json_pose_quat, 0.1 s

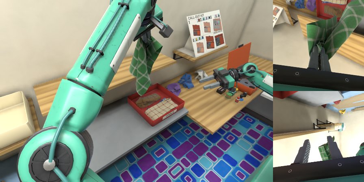R 494 -358 1164, 48 82 -31, -87 48 -9, 40. L 611 -68 1422, 47 -51 -73, 21 86 -47, 3. Base. Camera 183 281 1605, 64 -46 -61, -58 -81 -1
{"right": {"position": [0.494, -0.358, 1.164], "rotation": [0.523, -0.435, 0.682, 0.269], "gripper": 0.040}, "left": {"position": [0.611, -0.068, 1.422], "rotation": [0.261, 0.038, 0.928, -0.263], "gripper": 0.003}, "base": [0.000, 0.000, 0.000]}

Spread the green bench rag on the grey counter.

{"right": {"position": [0.487, -0.355, 1.170], "rotation": [0.535, -0.414, 0.673, 0.299]}, "left": {"position": [0.592, -0.092, 1.411], "rotation": [0.232, 0.053, 0.929, -0.283], "gripper": 0.000}}
